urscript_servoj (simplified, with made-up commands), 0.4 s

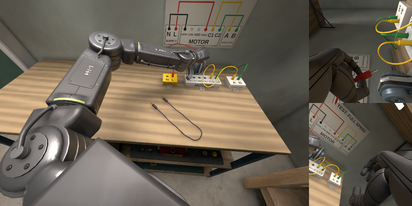R joints 139 55 -100 121 -99 66 -122, 483 -141 344, 37 10 -92, 89 24 39, 13, tips 14 21 90, 14 58 91, 5 37 62, -8 34 55, -18 33 50. L joints 100 35 -113 85 2 -30 60, 737 134 137, 80 20 -56, -50 74 -45, 1, tips 15 -29 90, 16 -47 91, 6 -38 52, -9 -37 47, -19 -36 43. Torso joints 583. Base. Head 32 50. Camera 119 41 449, 54 34 -77, 53 -85 0
right: servoj([2.4343, 0.9596, -1.7443, 2.1091, -1.7254, 1.1480, -2.1209])
right: rq_move(213)
right: set_thumb([0.014, 0.021, 0.090])
right: set_index([0.014, 0.058, 0.091])
right: set_middle([0.005, 0.037, 0.062])
right: set_ring([-0.008, 0.034, 0.055])
right: set_little([-0.018, 0.033, 0.050])
left: servoj([1.7468, 0.6080, -1.9713, 1.4802, 0.0323, -0.5247, 1.0505])
left: rq_move(253)
left: set_thumb([0.015, -0.029, 0.090])
left: set_index([0.016, -0.047, 0.091])
left: set_middle([0.006, -0.038, 0.052])
left: set_ring([-0.009, -0.037, 0.047])
left: set_little([-0.019, -0.036, 0.043])
set_torso([0.583])
set_base([0.000, 0.000, 0.0000])
set_head([0.5624, 0.8722])

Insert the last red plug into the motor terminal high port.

right: servoj([2.4321, 0.9614, -1.7460, 2.1138, -1.7298, 1.1459, -2.1172])
right: set_index([0.014, 0.058, 0.092])
left: servoj([1.8263, 0.4326, -2.1772, 1.3051, 0.0246, -0.1650, 0.8737])
left: rq_move(255)
left: set_thumb([0.019, -0.053, 0.072])
left: set_index([0.022, -0.024, 0.072])
left: set_middle([0.006, -0.038, 0.053])
left: set_ring([-0.009, -0.037, 0.046])
left: set_little([-0.018, -0.036, 0.043])
set_torso([0.585])
